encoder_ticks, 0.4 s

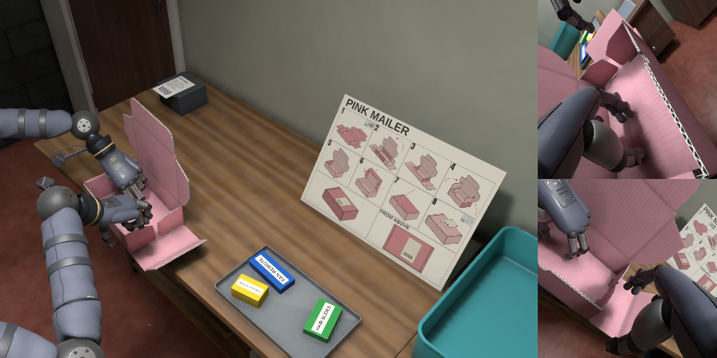R joints 47 44 -55 119 26 -85 62, 538 -171 884, 11 0 -99, 99 -4 11, 75, tips 15 1 125, 24 91 125, 7 92 125, -10 40 66, -21 39 60. L joints 72 10 -85 45 110 -53 -78, 653 -13 799, 21 -5 -98, 9 100 -3, 46, tips 15 -16 125, 24 -77 126, 6 -77 125, -10 -40 66, -22 -39 60. Torso joints 656. Base. Camera 160 -929 1750, 55 49 -67, 66 -75 0
2579,2547,1418,3406,2341,1085,2748,75,15,1,125,24,91,125,7,92,125,-10,40,66,-21,39,60,2865,2159,1079,2563,3304,1448,1161,46,15,-16,125,24,-77,126,6,-77,125,-10,-40,66,-22,-39,60,656,0,0,2048

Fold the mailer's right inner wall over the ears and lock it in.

2457,2718,1434,3579,2320,1161,2781,74,15,2,124,24,91,125,7,92,125,-10,40,66,-21,39,60,2856,2150,1078,2540,3304,1446,1146,47,17,-16,125,24,-79,126,6,-77,125,-10,-40,66,-21,-38,59,655,0,0,2048
